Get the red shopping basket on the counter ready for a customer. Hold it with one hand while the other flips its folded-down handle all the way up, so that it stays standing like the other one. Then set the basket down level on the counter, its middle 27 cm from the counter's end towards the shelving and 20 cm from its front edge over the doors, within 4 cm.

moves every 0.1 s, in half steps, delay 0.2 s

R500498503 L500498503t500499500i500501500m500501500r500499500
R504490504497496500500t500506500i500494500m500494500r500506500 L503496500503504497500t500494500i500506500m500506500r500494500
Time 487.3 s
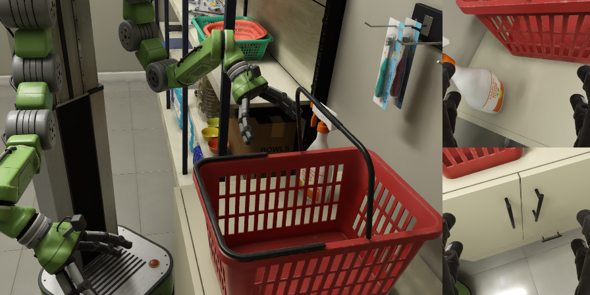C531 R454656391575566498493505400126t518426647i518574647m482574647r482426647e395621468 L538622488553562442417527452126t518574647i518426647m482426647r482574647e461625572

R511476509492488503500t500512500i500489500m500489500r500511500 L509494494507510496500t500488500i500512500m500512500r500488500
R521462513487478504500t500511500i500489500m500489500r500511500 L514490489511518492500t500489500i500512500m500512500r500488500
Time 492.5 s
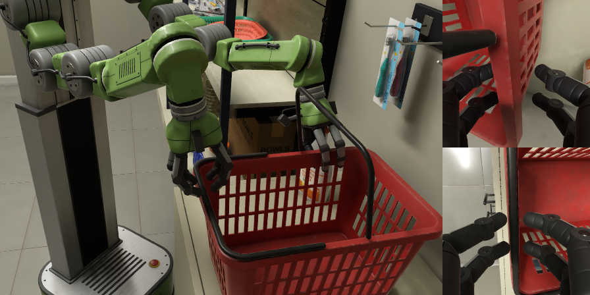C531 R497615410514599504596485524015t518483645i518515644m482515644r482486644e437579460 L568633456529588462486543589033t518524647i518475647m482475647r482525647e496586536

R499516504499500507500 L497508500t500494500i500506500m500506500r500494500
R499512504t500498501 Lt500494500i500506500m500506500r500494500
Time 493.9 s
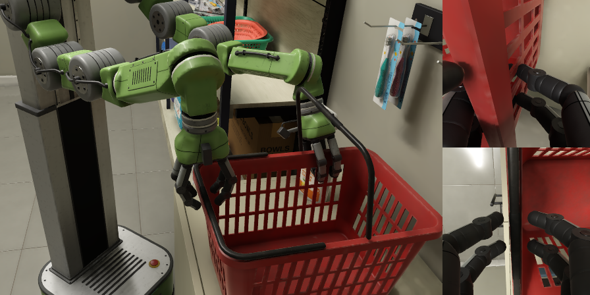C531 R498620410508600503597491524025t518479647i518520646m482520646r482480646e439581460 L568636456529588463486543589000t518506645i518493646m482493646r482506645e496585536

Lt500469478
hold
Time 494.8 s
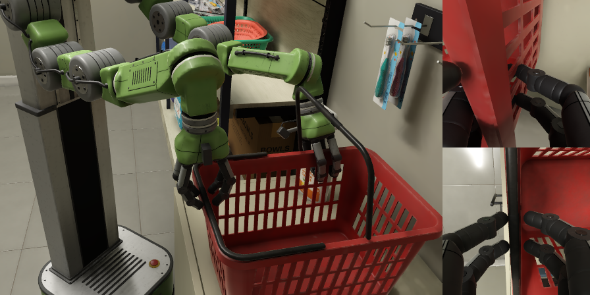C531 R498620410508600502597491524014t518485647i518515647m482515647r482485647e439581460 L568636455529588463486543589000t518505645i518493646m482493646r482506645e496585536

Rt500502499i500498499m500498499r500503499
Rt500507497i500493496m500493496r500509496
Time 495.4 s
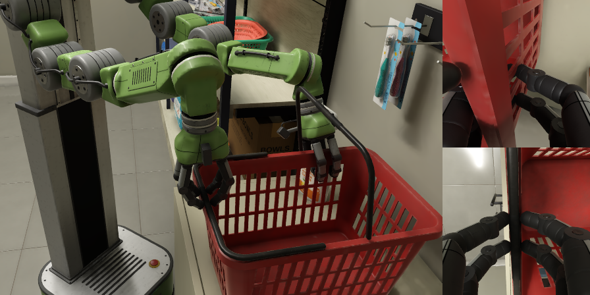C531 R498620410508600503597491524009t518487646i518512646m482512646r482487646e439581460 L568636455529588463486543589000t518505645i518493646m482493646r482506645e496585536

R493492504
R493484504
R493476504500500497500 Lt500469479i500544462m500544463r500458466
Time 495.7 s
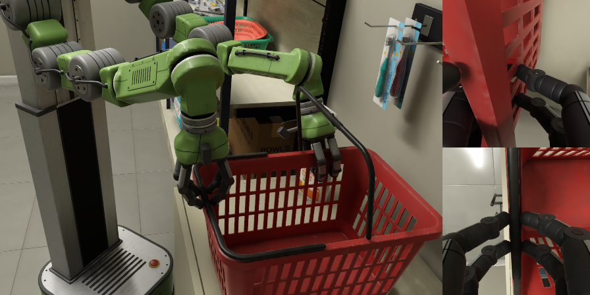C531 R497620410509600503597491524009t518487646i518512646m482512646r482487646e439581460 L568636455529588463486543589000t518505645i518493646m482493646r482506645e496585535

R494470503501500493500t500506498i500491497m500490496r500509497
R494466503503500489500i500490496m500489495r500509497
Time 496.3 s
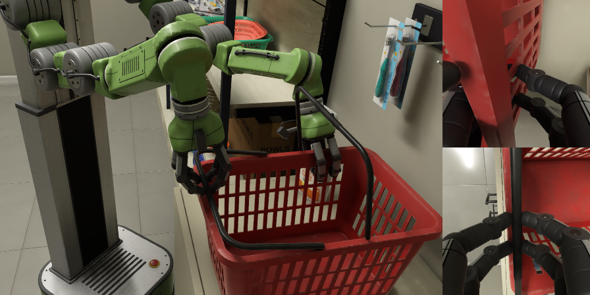C531 R498611410519598505595480524005t518490645i518511646m482511646r482490645e436578460 L568636455529588463486543589000t518506645i518493646m482493646r482506645e496585535

R503470506504500482500i500486493r500509497
R501478504503500489500i500485493m500484492
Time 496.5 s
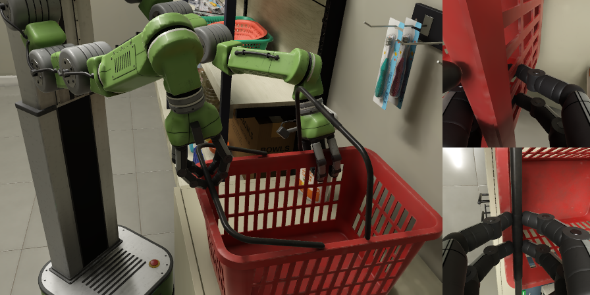C531 R498607410526596506594473522005t518491645i518512647m482512646r482491644e434577459 L568636455529588463486543589000t518505645i518493646m482493646r482506645e496585535

R497488503500500494500i500486493
R496494501
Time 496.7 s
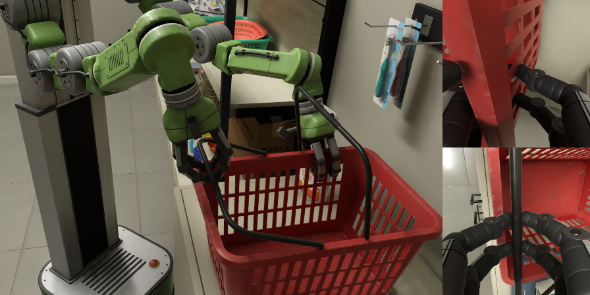C531 R499605411531595508592468522004t518491645i518511646m482511646r482491645e433577459 L568636455529588463486543589000t518505645i518493646m482493646r482506645e496585535

hold
R496494501500500500500i500487494
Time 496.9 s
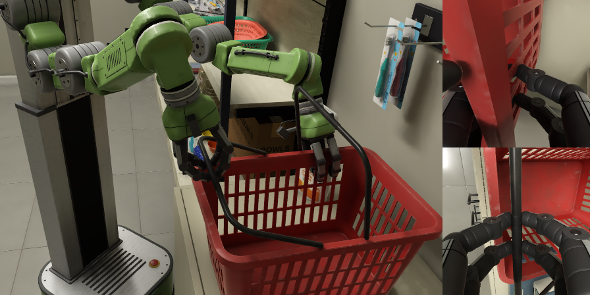C531 R499605411532595508592468522003t518491645i518510646m482510645r482491645e433578459 L568636455529588462486543589000t518505645i518493646m482493646r482506645e496585535

hold
hold
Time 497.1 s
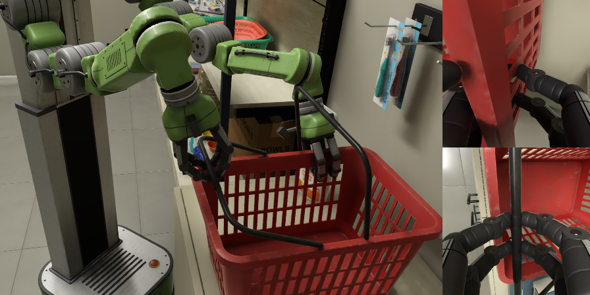C531 R499605411532595508592467522003t518491645i518510645m482510645r482491645e433577459 L568636455529588462486543589000t518505645i518493646m482493646r482506645e496585535

hold
R501492504t500503499i500493497m500492497r500505498
R511488506499500499500t500501500i500499500m500499500r500501500
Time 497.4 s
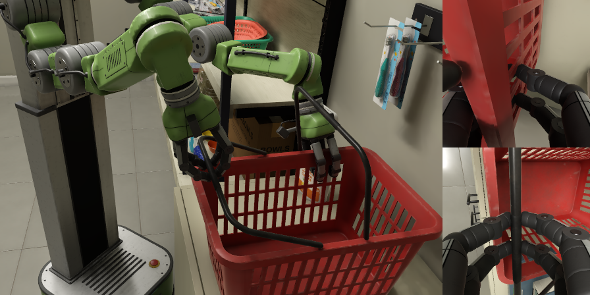C531 R499605411532594508592467522003t518491645i518510645m482510645r482491645e433577459 L567636455529588462486543589000t518505645i518493646m482493646r482506645e496585535

R521482507501500496500t500499500i500501500m500501500r500499500
R530478507501500493500t500498500i500502500m500502500r500498500
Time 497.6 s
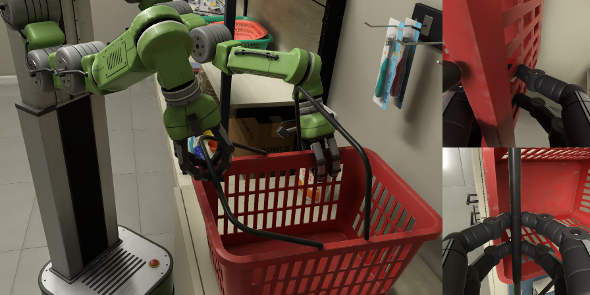C531 R501604411532594508592467522003t518491645i518510645m482510645r482490645e433577459 L568636455529588463486542589000t518505645i518493646m482493646r482506645e496585535

R537470509503500489500t500497500i500503500m500503500r500497500 L496492504497500500500
R541460507503502486500t500497500i500504500m500504500r500497500 L496490504494500500500
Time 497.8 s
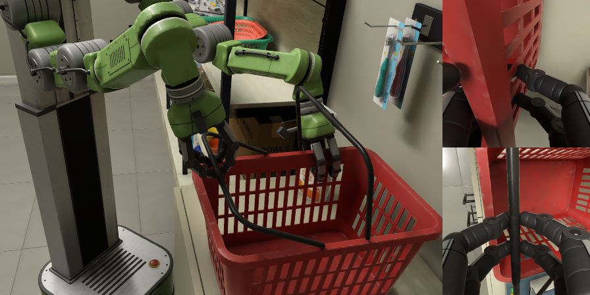C531 R504602411534594509591465522005t518490646i518510645m482510645r482490645e435575458 L568636455529588463486542589000t518505645i518493646m482493646r482506645e496585536

R542448506506502483500t500491500i500509501m500509501r500491501 L496486504493502501500t500470480i500544461m500544462
R544438507507502482500t500483500i500514501m500515501r500485501 L496482507490502501500
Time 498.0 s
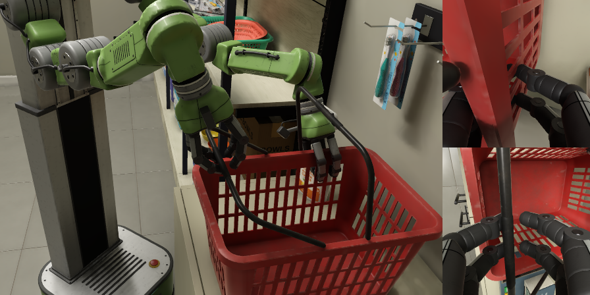C531 R508598411538592510589461521009t518487646i518512645m482512645r482488645e436573457 L568636455529588462486543589000t518505645i518493646m482493646r482506645e496586536

R545428512506502480500t500476500i500518501m500518501r500481501 L494476508489502500500
R547422519500502480500t500479499 L493478513489502503500
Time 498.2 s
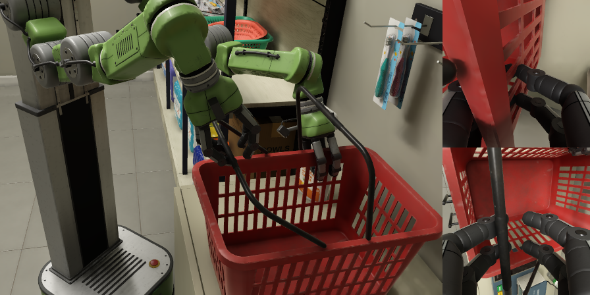C531 R515591411545588513586453519031t518475646i518522646m482522646r482478646e438569456 L568634455528587460486545588000t518506645i518493646m482493646r482506645e496587537

R551420529496504482500m500508500 L493476513487502504500
R554424534494504483500t500501500r500496500 L493474516486504503500
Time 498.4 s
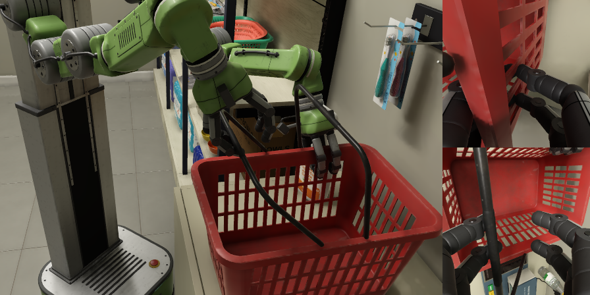C531 R520583413551585512583447519054t518461646i518531647m482531646r482469647e439565456 L567633456528586458486547587000t518506646i518494646m482493646r482506645e495589538

R555436536494502483500t500507501 L490478516t500469479r500459467
R555448533496500484500t500507501i500501500 L490482516489502503500
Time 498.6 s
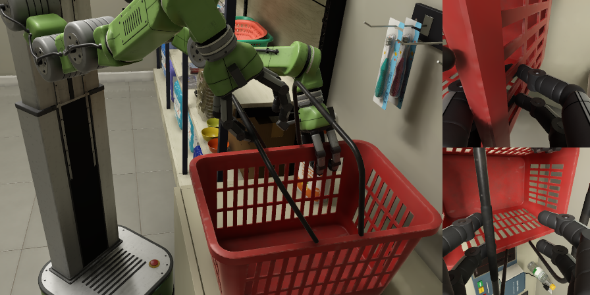C531 R525577415555583510581444518057t518459645i518532647m482532646r482467647e441562457 L567631457527586456487549586000t518506646i518494646m482493646r482506645e495591539

R555462530499500487500t500504501 L489488514
R554474526500502492500t500505499i500490498m500491498r500510498 L489492514
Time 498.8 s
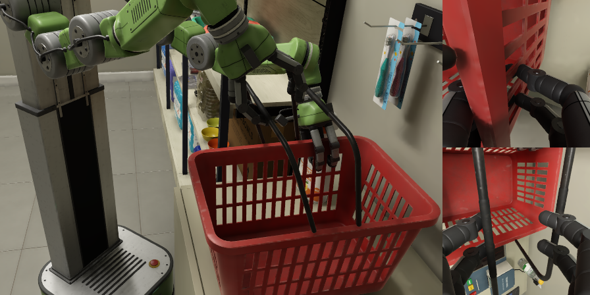C531 R531572418559580509578440519052t518465646i518532647m482533646r482466647e444560458 L566630458527585455487550586000t518506646i518494646m482492646r482506645e494593540

R548484526500500494500t500512497i500479495m500480495r500520495 L490494513
R542490526499500496500t500513497i500478494m500479495r500522495 L489496514
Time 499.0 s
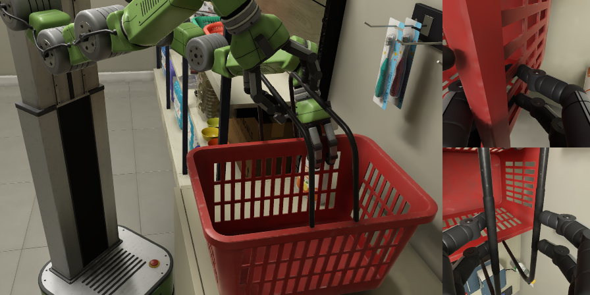C531 R537569421561578509576438519049t518467646i518531646m482531646r482467646e447557460 L565629459527585454487550585000t518506646i518494646m482493646r482506645e494594541

R542496528t500505499i500492498m500492499r500511498 L490496516
R544502527t500504501i500497501m500497501r500508499 L489498517
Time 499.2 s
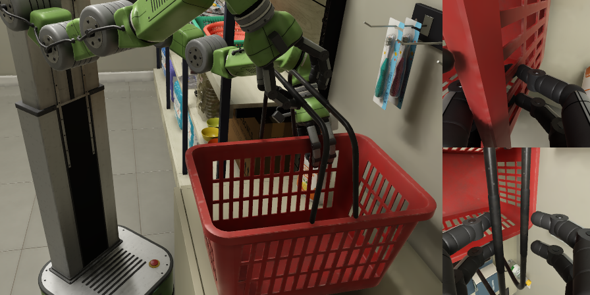C531 R542569423562578510576437519025t518475644i518516643m482517642r482477645e449556461 L564629460527585454487551585000t518506646i518493646m482493646r482506645e493595542

R542506526t500501501i500502502m500502502r500503500 L490498516
R541510524t500500501i500503502m500503502r500503500 L493498513
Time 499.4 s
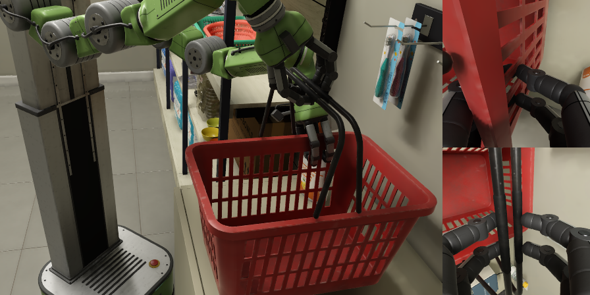C531 R547570425562578509575437519022t518476645i518514643m482515643r482478645e451554462 L563629461526585454486551585000t518506646i518493646m482493646r482506645e493597543

R541516521t500501501i500502502m500502502 L493496510
R541518519i500503502m500502502
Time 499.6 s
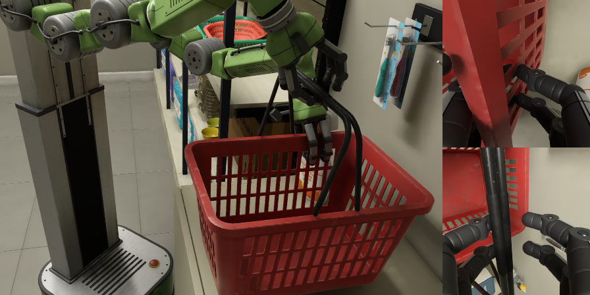C531 R551571427563577509575437519024t518475646i518515644m482516644r482481645e454552463 L563630462526585454485551585000t518506646i518493646m482493646r482507645e493598544

R532514516t500496501i500514502m500513502r500489502 L493492504
R520510514t500490500i500517501m500516501r500484501
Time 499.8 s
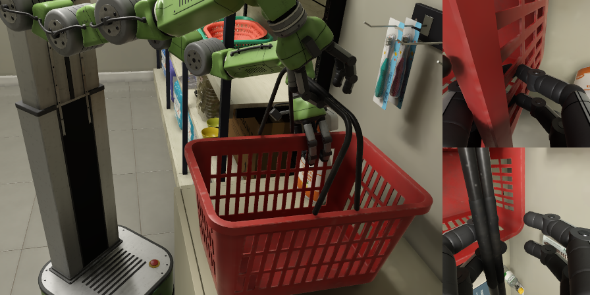C531 R556573428563577509575437519026t518475646i518516645m482517645r482480645e456549464 L563630463526585454485551585000t518506646i518493646m482493646r482507645e493598544

R497504508t500489500i500514501r500484501
R477502506t500493500r500489500
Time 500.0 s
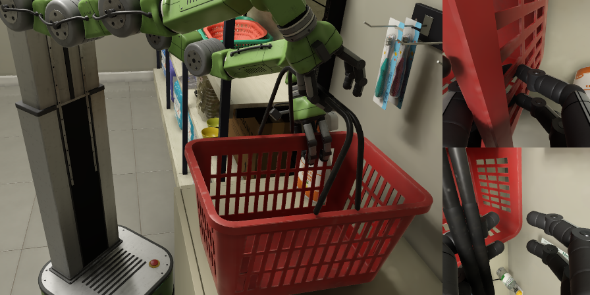C531 R559574429563577509575437519040t518470647i518526646m482526647r482471647e457546465 L563630463526585454485550585000t518506646i518493646m482494646r482507645e492598544

R463502500t500497500
R459502498r500498500
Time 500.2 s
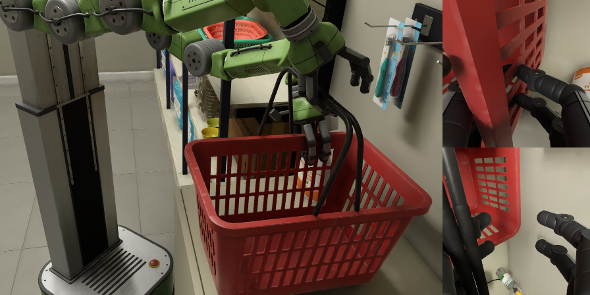C531 R558574429563577509575437519052t518464647i518532647m482532646r482462647e457549465 L563630463526585454485550585000t518506646i518494646m482493646r482507645e492598544

R469500500r500501500
Rt500501500r500504500
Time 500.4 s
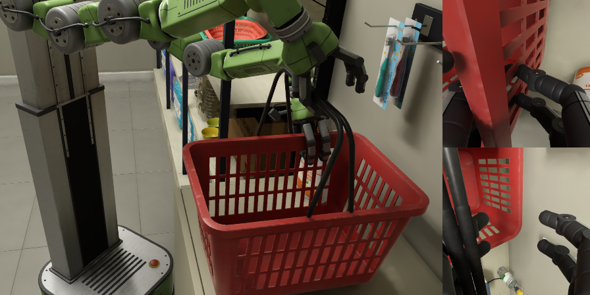C531 R555574428563577509575436519054t518463647i518533647m482533646r482460647e455553464 L562630463526585454487550585000t518506646i518494646m482493646r482506645e492599544

R493496507t500502500r500506500 Li500544460r500459468
Rt500503500r500506500
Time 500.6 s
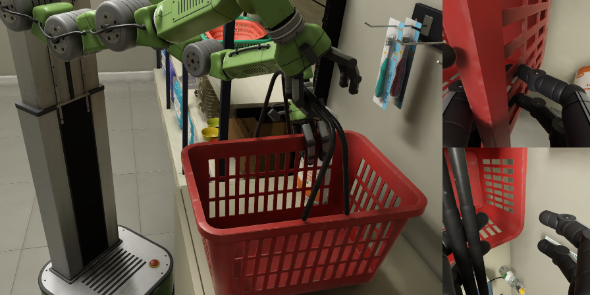C531 R554574428563577509575436519054t518463647i518533647m482533646r482462647e454555464 L562630463527585454487550586000t518506646i518494646m482493646r482506645e492599544

Rt500503500r500505500
Rt500503499r500504500
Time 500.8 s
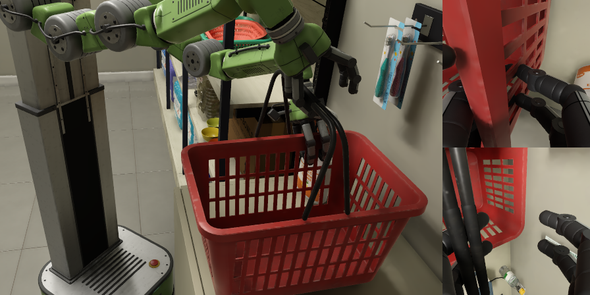C531 R554574428563577509575437519053t518464647i518533647m482533646r482465647e454555464 L562630463527585454487550585000t518506646i518494646m482493646r482506645e492599544

hold
R491498506t500502500
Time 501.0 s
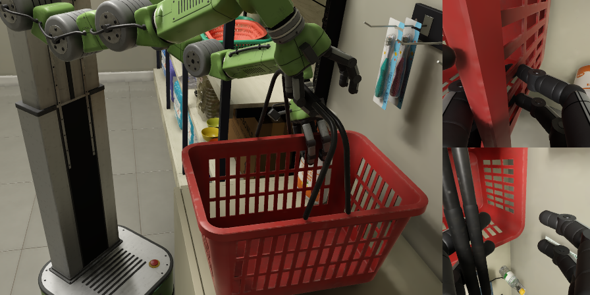C531 R554574428563577509575437519050t518467646i518533647m482533646r482467647e454555464 L563630463527585454487550585000t518506646i518494646m482493646r482506645e492599544

R491496506 L496494501
R491496506
hold
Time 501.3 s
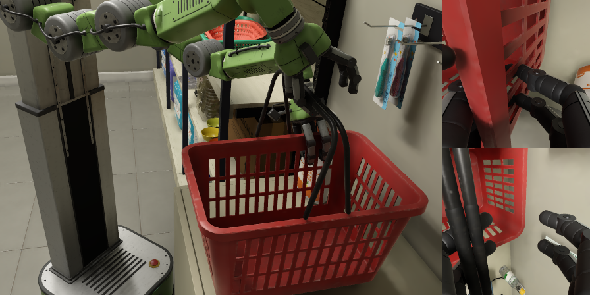C531 R553574428563577509575437519049t518468646i518533647m482533646r482468647e454555464 L562630463527585454487550585000t518506646i518494646m482493646r482506645e492599544

hold
hold
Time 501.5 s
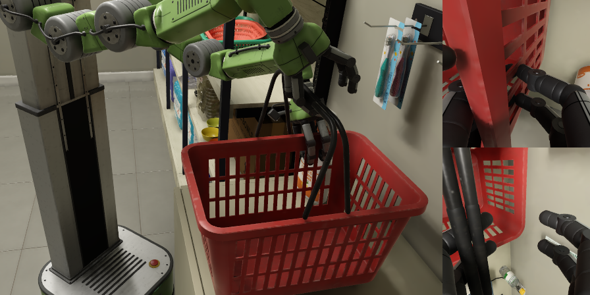C531 R553574428563577509575437519049t518468647i518533647m482533646r482468647e454555464 L562630462527585454487551585000t518506646i518494646m482493646r482506645e492599544

R487500504497502503500i500495500m500496500 Lm500545461r500459470
R477502503496502504500m500495500
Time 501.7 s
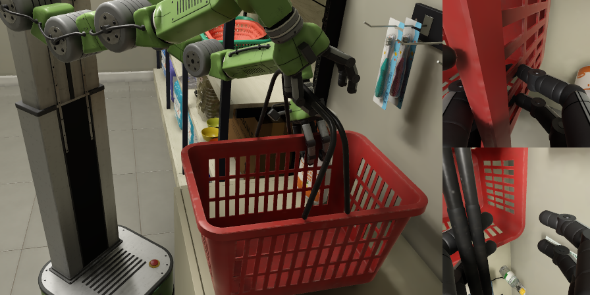C531 R553574428563577509575437519049t518468647i518533647m482533646r482468647e454555464 L562630463527585454487551585000t518506646i518494646m482493646r482506645e492599544

R470504501494500506500i500495500
R465506498493500507500i500495500m500495500 L497492503493500504500
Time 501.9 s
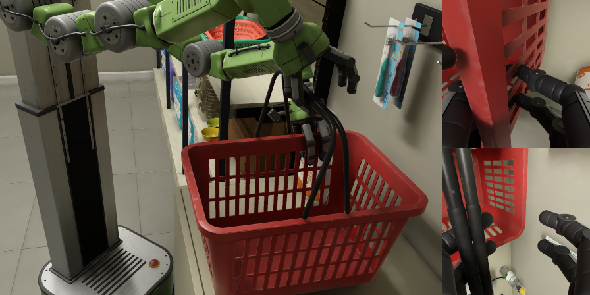C531 R552575428562578508576438519047t518468647i518531647m482532646r482468647e454556464 L562630463527585454487551585000t518507646i518494646m482493646r482506645e492599544

R465508498491500508500i500495500m500495500 L497492503490500504500
R466508500493500507500i500495500m500495500 L497492503489500506500
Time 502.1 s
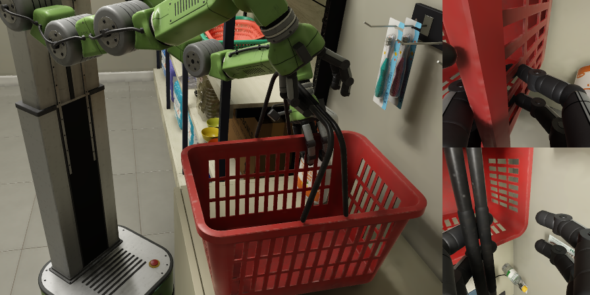C531 R549575427561579506577439521044t518468647i518528647m482529646r482468647e453558464 L562630463527585454487550586000t518507646i518494646m482493646r482506645e492598544

R473506501494500506500i500495500m500495500
R479504501494500503500i500495500m500495500 L499492504490500504500
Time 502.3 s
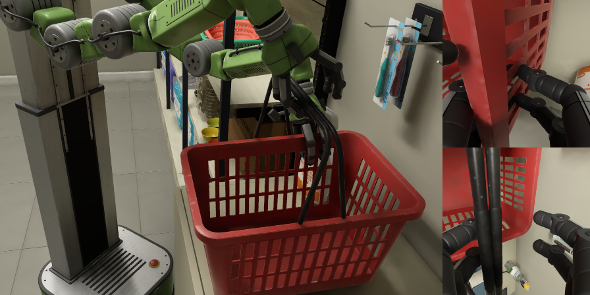C531 R546576426559581504579442522041t518468647i518525647m482526646r482468647e452560465 L562630462527584453487551585000t518507646i518494646m482493646r482506645e492599544

Ri500495500m500495500
Ri500495500m500495500
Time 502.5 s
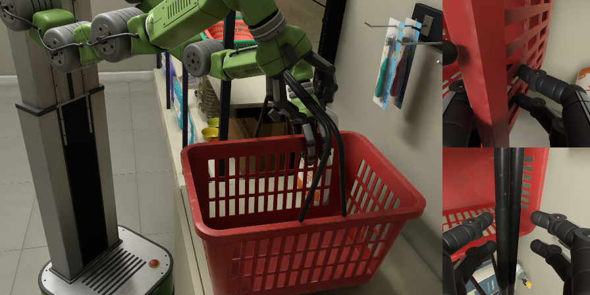C531 R544577426557582502579444523038t518468647i518522647m482523646r482468647e451562465 L562630462526584453487552585000t518507646i518494646m482493646r482506645e492599544

R496496504i500495500m500495500
Ri500495500m500495500 L496492504491500506500
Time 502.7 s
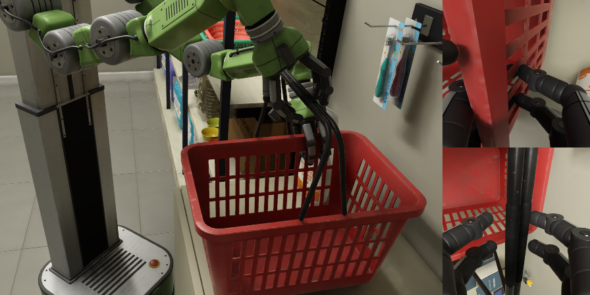C531 R543577426557582501579444524035t518468647i518519647m482520646r482468647e451562465 L563630462526584452487552584000t518507646i518494646m482493646r482506645e492599544

Ri500495500m500495500
Ri500495500m500495500
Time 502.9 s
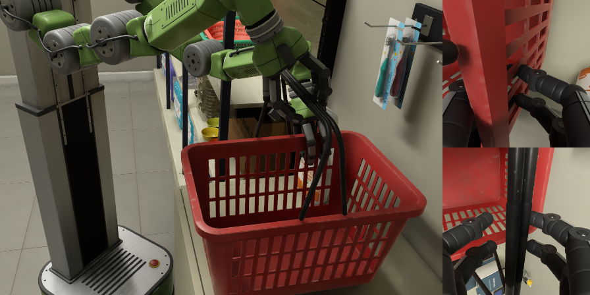C531 R543577426557582502579444524032t518468647i518516647m482517646r482468647e451562465 L563630462526584452487552584000t518507646i518494646m482493646r482506645e492599544

Ri500495500m500495500
Ri500495500m500495500
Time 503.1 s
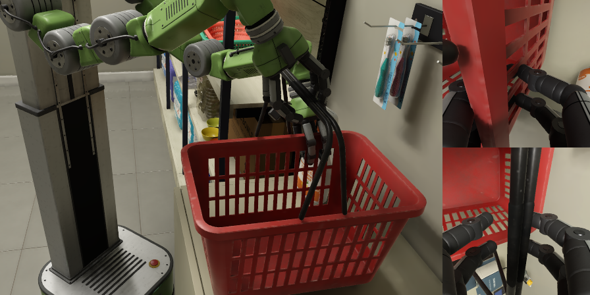C531 R543577426557582502580444524029t518468647i518513647m482513647r482468647e451562465 L562629462526584452487552584000t518507646i518494646m482493646r482506645e492599544

Ri500494500m500495500
Ri500494500m500495500 L497494503
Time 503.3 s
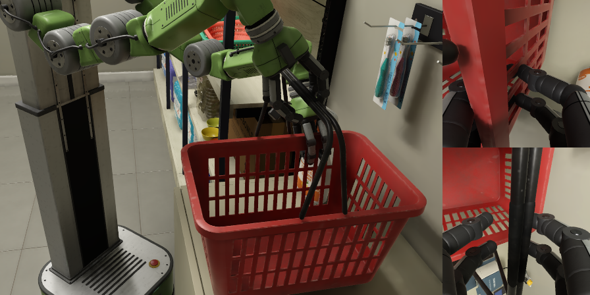C531 R543577426557582502580444524027t518468647i518511647m482511647r482468647e451562465 L562629462526584452487552584000t518507646i518494646m482493646r482506645e492599544

Rm500495500
Rt500514497i500482490m500483491r500520495 Lt501468479m500545460r500460471
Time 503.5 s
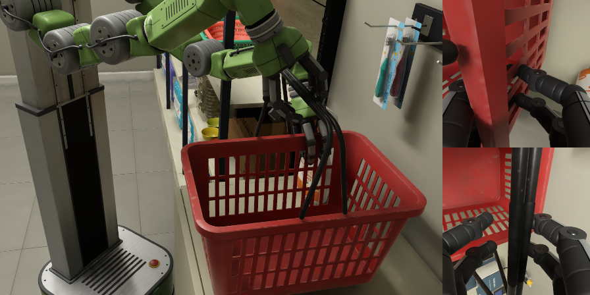C531 R543577426557582502580444524024t518468647i518507647m482508647r482468647e451562465 L562629462526584452487552584000t518507646i518494646m482493646r482506645e492599544

Rt500502500i500499500m500498500r500502500
Rt500504501r500504501
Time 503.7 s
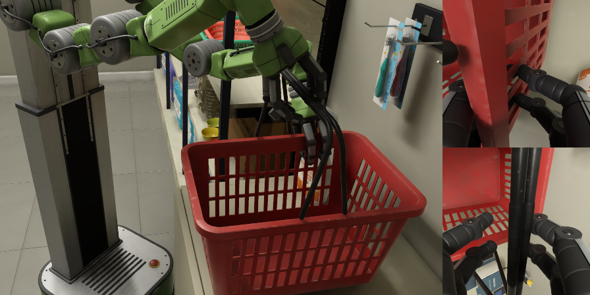C531 R543577426557582502580444524020t518468647i518504647m482505646r482469647e451562465 L563630462526584452487552584000t518507646i518494646m482493646r482506645e492599544

Rt500502501r500501502
R499498504
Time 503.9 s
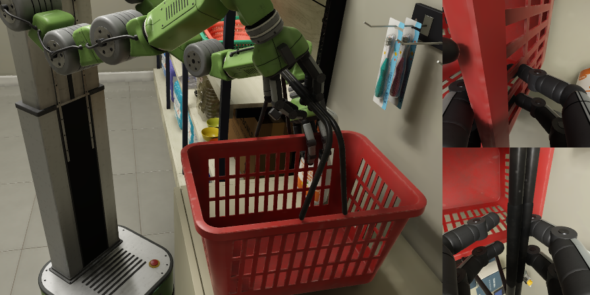C531 R543577426557582502580444524008t518474646i518498644m482499644r482477645e451562465 L562630462526584452487552584000t518507646i518494646m482492646r482506645e492599544

Rt500505500r500505500
Rt500505500r500505500
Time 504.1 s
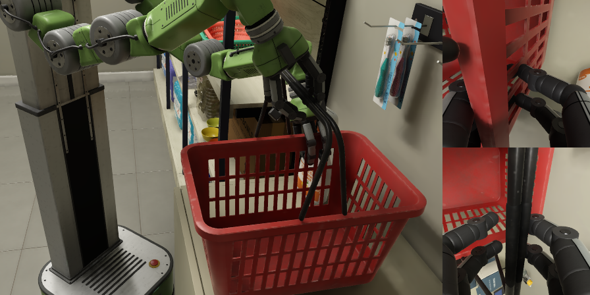C531 R543577426557582502580444524011t518476647i518503647m482504646r482477647e451562465 L562630462526584452487552584000t518507646i518494646m482493646r482506645e492599544

Rt500505500r500505500
Rt500505500r500505500
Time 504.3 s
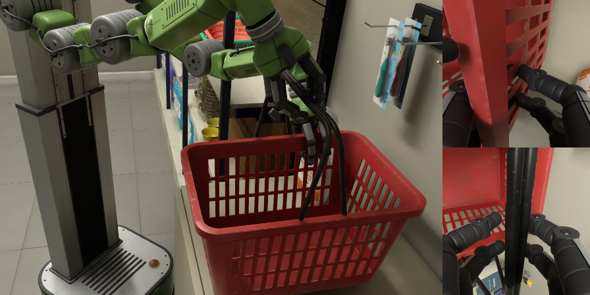C531 R543578426557582502580444524009t518479647i518504647m482504647r482480647e451562465 L562630462526584452487552584000t518507646i518494646m482493646r482506645e492599544

Rt500505500r500505500
Rt500505500r500505500
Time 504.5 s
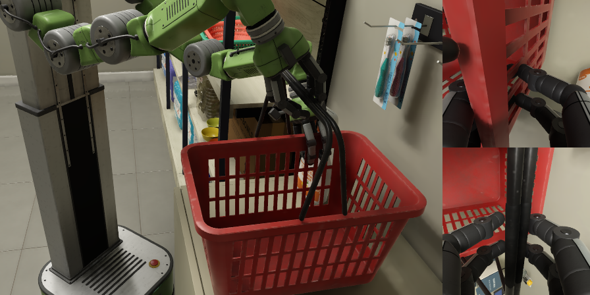C531 R543578426557582502580444524005t518483646i518504647m482504647r482484647e451562465 L563630462526584452487552584000t518507646i518494646m482492646r482506645e492599544

Rt500505500r500505500
Rt500505500r500506500
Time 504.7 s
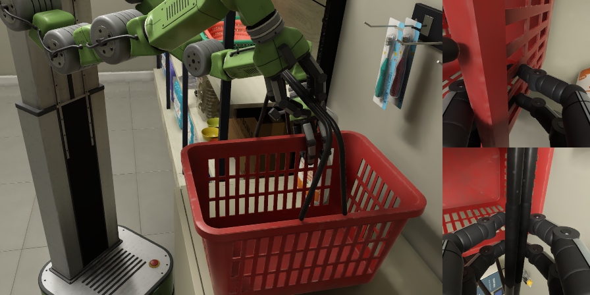C531 R543578426557582502580444524002t518486646i518504647m482504647r482487647e451562465 L562630462526584452487552584000t518507646i518494646m482492646r482506645e492599544

Rt500505500r500506500
R496496504t500505500r500506500 L497496503499500499500t500479489i500531479m500532480r500474486
